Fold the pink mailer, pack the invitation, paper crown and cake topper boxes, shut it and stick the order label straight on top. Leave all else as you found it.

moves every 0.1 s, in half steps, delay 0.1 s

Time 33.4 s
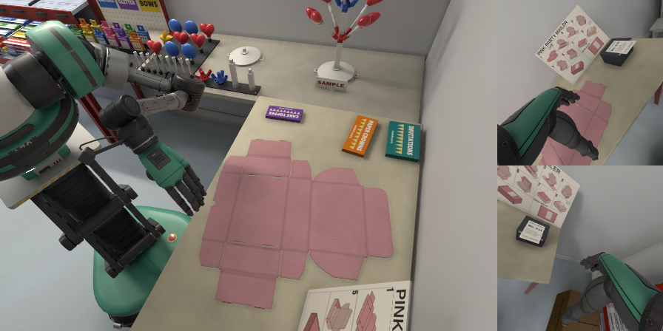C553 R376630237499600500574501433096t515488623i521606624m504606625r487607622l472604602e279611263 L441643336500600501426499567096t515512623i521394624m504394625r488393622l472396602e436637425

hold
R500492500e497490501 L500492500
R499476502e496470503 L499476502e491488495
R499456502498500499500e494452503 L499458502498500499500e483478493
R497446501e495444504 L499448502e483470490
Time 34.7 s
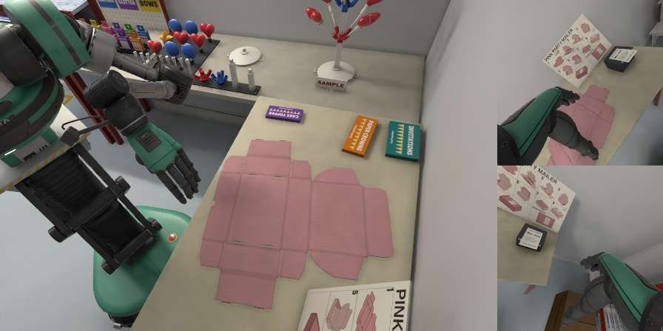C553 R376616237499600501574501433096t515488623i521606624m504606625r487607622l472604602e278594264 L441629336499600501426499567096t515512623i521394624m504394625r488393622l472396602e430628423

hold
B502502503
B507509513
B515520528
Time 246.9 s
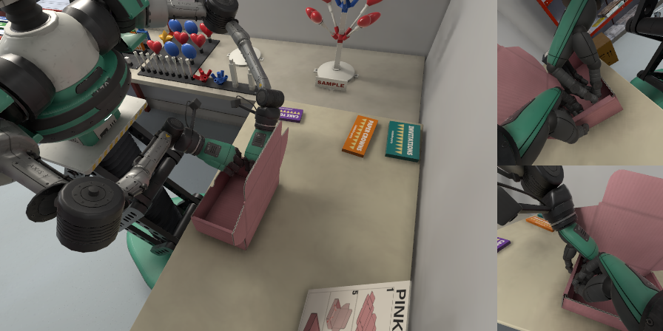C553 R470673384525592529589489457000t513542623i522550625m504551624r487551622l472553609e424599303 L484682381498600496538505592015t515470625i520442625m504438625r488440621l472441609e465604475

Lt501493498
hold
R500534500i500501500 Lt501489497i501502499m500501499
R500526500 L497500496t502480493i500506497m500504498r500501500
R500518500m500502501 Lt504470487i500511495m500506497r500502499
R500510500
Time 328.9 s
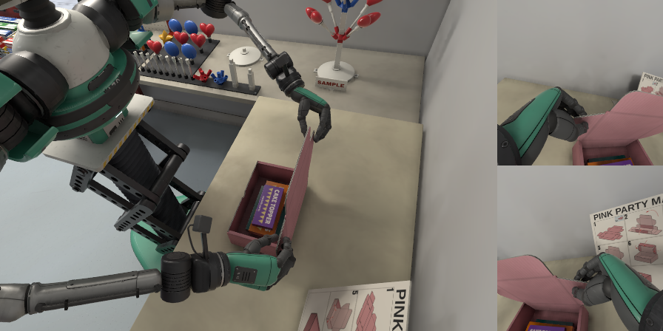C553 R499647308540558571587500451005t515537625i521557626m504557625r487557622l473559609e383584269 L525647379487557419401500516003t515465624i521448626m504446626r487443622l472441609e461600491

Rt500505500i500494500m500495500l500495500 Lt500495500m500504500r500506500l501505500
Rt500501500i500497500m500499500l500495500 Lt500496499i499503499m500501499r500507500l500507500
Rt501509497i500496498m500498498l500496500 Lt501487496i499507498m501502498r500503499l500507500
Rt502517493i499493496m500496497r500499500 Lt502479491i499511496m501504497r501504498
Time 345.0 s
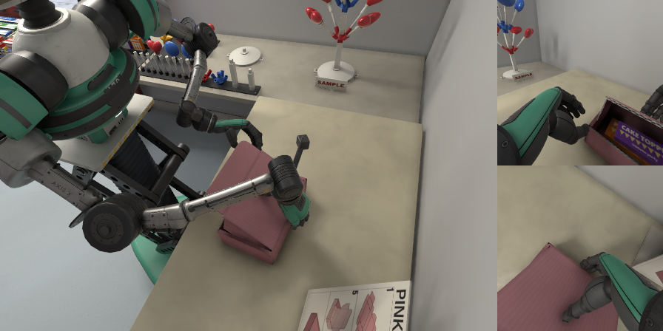C553 R501668343449577538576561477096t515492624i521604625m504603626r488604622l472602604e424620310 L483667388547568444416516448020t515471624i521435626m504436625r488435622l472433609e442631485

Lt500501500
Rt500502501 L498498499503500499500t500498500i500504500m500503500r500503500l500503500
L487490495510506490500t500496500i500507500m500505500r500506500l500505500
Rt500501500 L475484488519512479500m500505500l500505500
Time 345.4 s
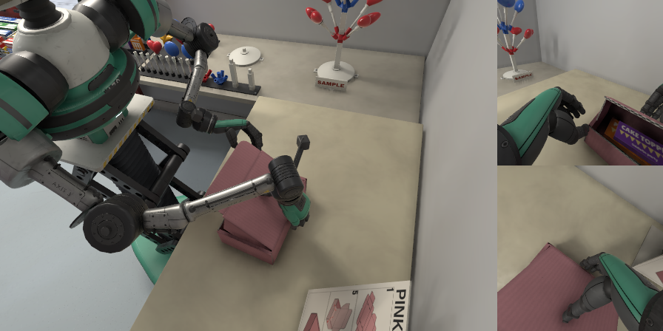C553 R501668343449577538576561477096t515491624i521604625m504603626r488604622l472602604e424620310 L482667387548569446416519450016t515469624i521439626m504438625r488437622l472436609e442632485

L466480483524514474500t500496500i500507499m500505500r500506500l500505500
L466478483525516473500t500496500i500507499m500505500r500506500l500505500
L467478486525516473500t500496500i500506500m500505500r500506500l500505500
Rt499501501 L467480486525516473500t500496500i500505500m500506500r500506500l500505500
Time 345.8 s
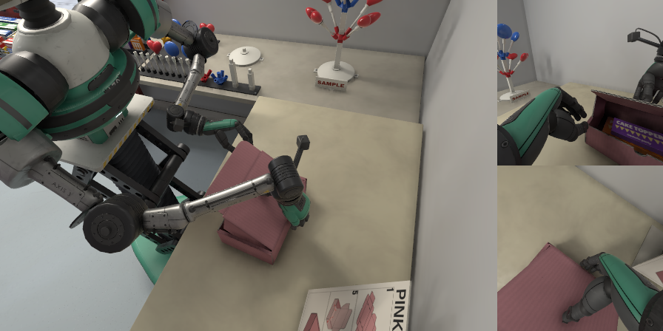C553 R501668343449577538576561477096t515491624i521604625m504603626r488604622l472602604e424620310 L476662384555568452416542464004t515464624i521447625m504444626r488445622l472442609e441634482

L468478484525514473500t500496500m500505500l500505500
L468476480523516472500t500496500e510506483
L469472473523516472500t500496500e513506477
L472468468525516473500t500498500
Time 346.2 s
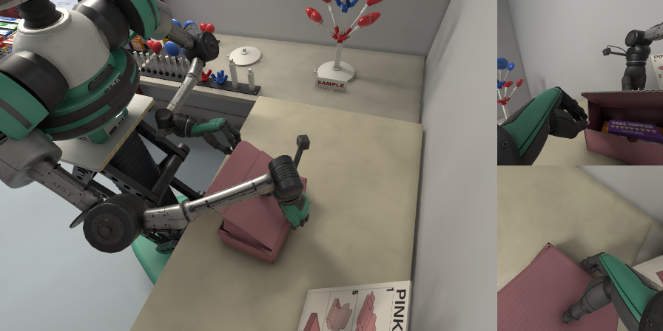C553 R501668343449577538576561477096t515490624i521604625m504603626r488604622l472602604e424620310 L470657380563564457424562482000t515461625i521449626m504449626r488449622l472447609e443635479

L474462460525516473500t501490497i500506498m500503499
L475458454525516473500t502478491i499513495m500506497
R498500499 L478454446524516474500t503474488i499515493m500507496
Rt500501500 L479450440524516474500t502485494i499510496m500503498e520508447
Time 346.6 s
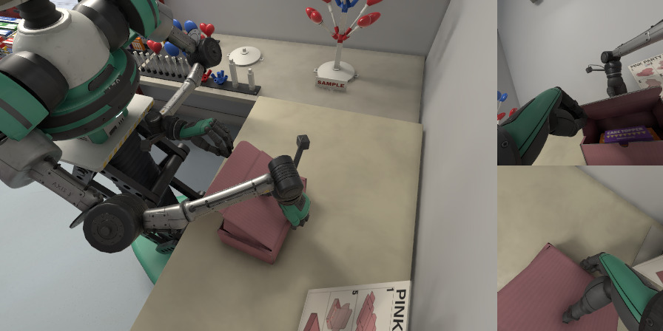C553 R501668343449577538576561477096t515491624i521604625m504603626r488604622l472602604e424620310 L465649371570559461436577502000t515455623i523450625m504451625r488449622l472447609e445638471

L481448436525516473500t501496498i497504498m500501499e524504445
L481450441522514473500t500505501i496498501m501500500e522502448
L487468463514510483500
L494486485i500501500m500501500
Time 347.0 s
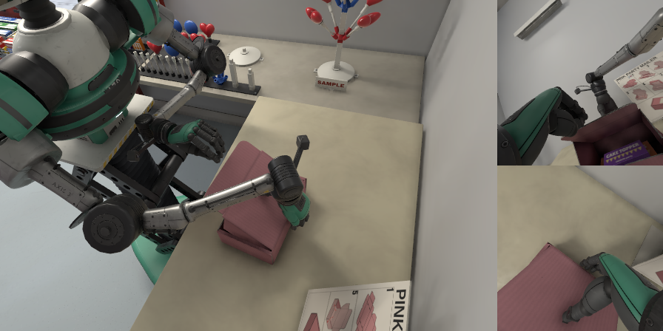C553 R501668343449577538576561477096t515490624i521604625m504603626r488604622l472602604e424620309 L462639360576553462451585519000t513455622i522450626m504450625r488449622l472447609e449638461

Rt499501500 Lm499500500
Lt501502500
hold
R497500501500502500500t499501500 L504508497t501503500i501500500
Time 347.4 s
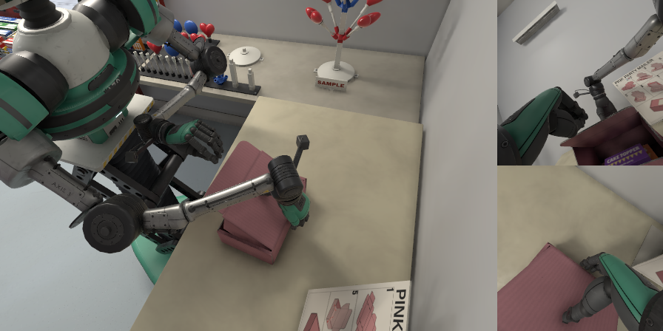C553 R501668343449577538576561477096t515490623i521604625m504603626r488604622l472602604e424620309 L462639360576553462451585520000t513455622i522450626m503450625r488449622l472447609e449638461

R496500503 L512518495
R494500503500504500500t500502500 L517526494500502500500i500499500
Rt500503500 L519530495t500502500
Rt500504501 L515530497500502500500
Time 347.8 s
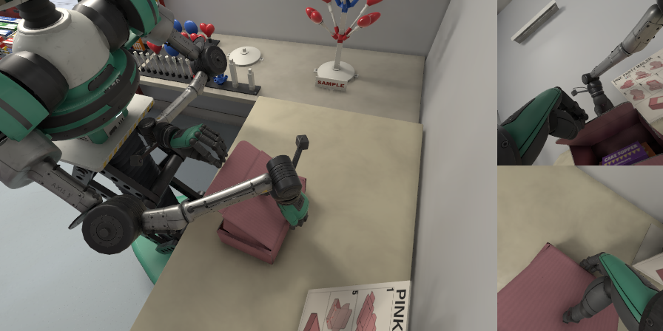C553 R500668343450577539575561475096t515492623i521604625m504604626r488604622l472602604e423620309 L464643359576552461451585520000t513456621i522452625m503450625r488449622l472447609e449638462

R499502502 L510530499t501497499i500501500m500501500
L505532498t503485493i500508496m501505497
Rt501500499i500496501 L504534500t505475486i499515492m501510495r500502500l500501500
Rt501500500m500495501 L507534499t504480491i497513494m501509496r500504500l500504500e501500498
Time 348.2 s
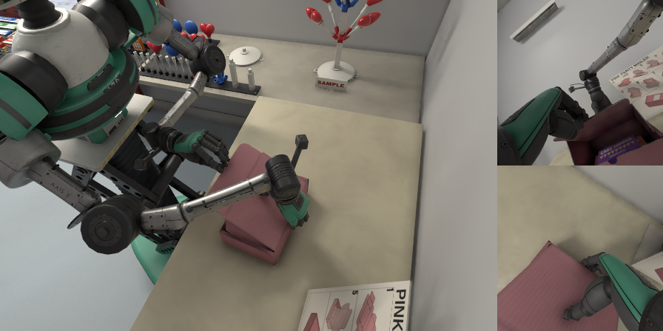C553 R500668343451578539576560474096t515495624i521607624m504608625r488606621l472602604e423620309 L464648359575552460452585520000t512453619i522454624m502449625r488449622l472447609e448639463

Rt501498500i500494502m500493501 L507534499t504486495i499509496m502507497
Rt500496500 L500528500i503506498m503507497r500499499l501501500
Rt500496500i500497501 L496526503t507486494i502507497m503507496l501497500
Rm500497500 L497526501t504486494m502508496r500497500
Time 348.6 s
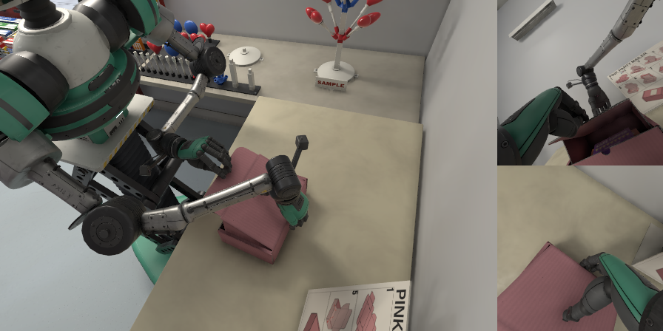C553 R500668343450577539575561475096t515491624i521603625m504604625r488604621l472602604e423621309 L464654359576553461451585520000t513450620i523454624m503448626r487451621l473449609e448639463

L500528500501500503500t504486493i497508496
L503526499503500506500t504485492i497509495m502509495
L506524497505500512500t505483492i497510495
L506518497505500512500t505482491
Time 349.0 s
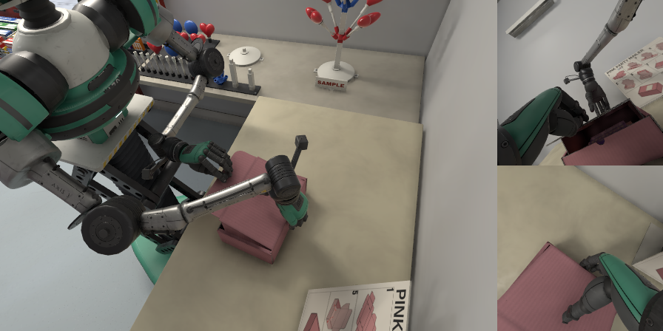C553 R500668343450577539575561475096t515490624i521603625m504603625r488604621l472602604e423621309 L465660359573556462448582522000t514449620i524456623m504448626r487449622l473447609e447640463

Rm500498501 Li495510496m501511495r500504500l500504500
Ri499499500
Rm500499501 Lt503487493i495510495
Lt503486493i495512494
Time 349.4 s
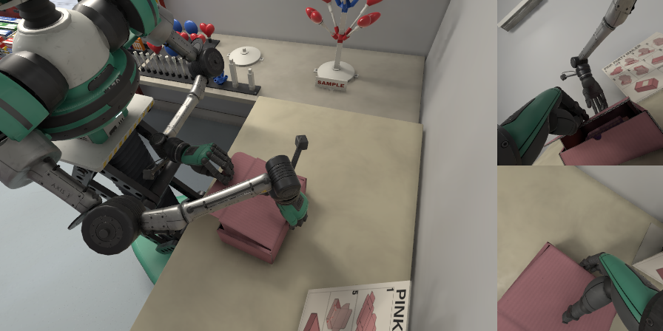C553 R500668344450577539575561475096t515490624i521602625m504602626r488604621l472602604e423621309 L465661359571559463445581523000t514447620i522453625m503450626r487452622l473451609e447640463

Lt504486493i497513494r501504498
Ri500501500 Li499514494
Ri501501500
Rm500500499 Lt503491496i497510496m501508496r500502499
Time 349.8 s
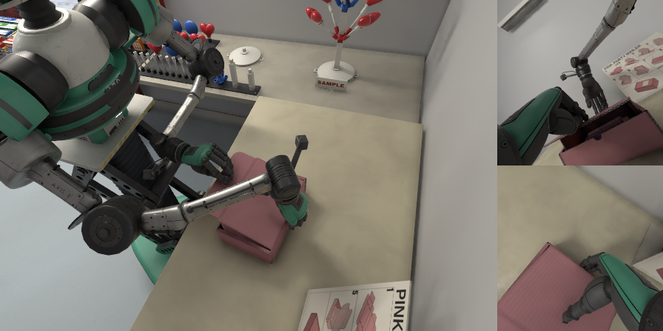C553 R500668344450577539575561475096t515490624i521603625m504602626r488604621l472602604e423621309 L465661359572559463445581523000t513447620i521453625m503450626r488454621l473451609e447640463

Lt501507502i500499500m501501499r500496500l500496500
Rm500501500 Lt500508502i501501500m501503499r500499500l500500499
Rm500501500 Ll500501500
L497500501t501501500i500502499m501503498r500498500l499500500
L488492505t501504501i499499500m500500498r500495500l500496501
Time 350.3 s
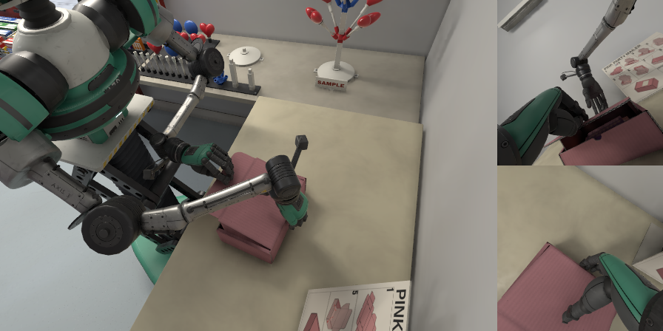C553 R500668344450577539575561475096t515490624i521603625m504603625r488604621l472602604e423621309 L465661359572559463445581523000t514449620i523453624m503450626r488453621l472451609e447640463

L478484511t500511503i499492501m500494499r500492500l499492500
L472478514t500517504i499491501m500492499r500492500l500492500e501498507
L471476516t501519505i500489501m501492500r500492501
L473474515t501518506i500488502l500494500
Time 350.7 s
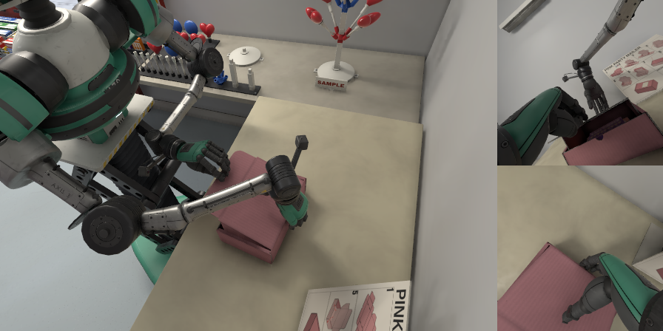C553 R500668344450577539575561475096t515490624i521603625m504603625r488604621l472602604e423621309 L461658361571559462445581523000t513449618i522452623m503446624r488444621l472443609e446640464

L474474513
L475472511t501507502r500499500l500497500
L478472511t501501501i499500500
L487480507
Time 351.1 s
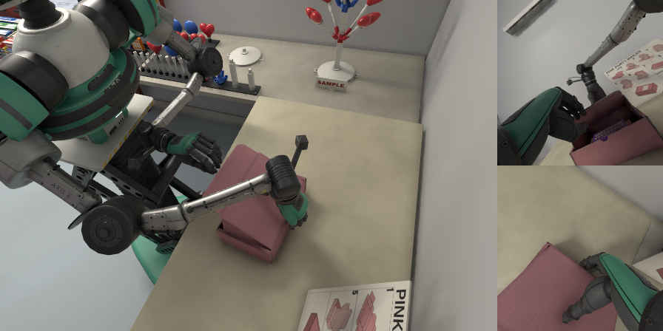C553 R500668344450577539575561475096t515490624i521603625m504603625r488604621l472602604e423621309 L456652364571559463445581523011t514466624i522440625m504440625r488440622l472438609e445640465

hold
Rt499500500 L500498500
hold
hold
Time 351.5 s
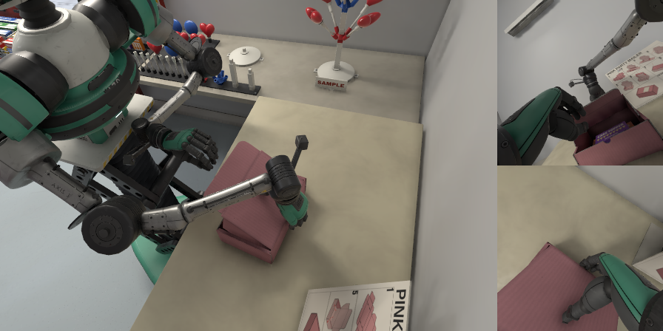C553 R500668344450577539575561475096t515490624i521603625m504603625r488604621l472602604e423621309 L455651364572559463445581523010t515466625i521441625m504440625r488440622l472438609e445640465

L508488498500502496500t500494499i500505500m500504500r500505500l501506500
L516474495498502492500
L522468494496502491500t500494500i500505500m500505500r500505500l500506500
L521470491495500493500i500505500m500505500r500506500l500505500
L524484490t500497500i500504500m500505500
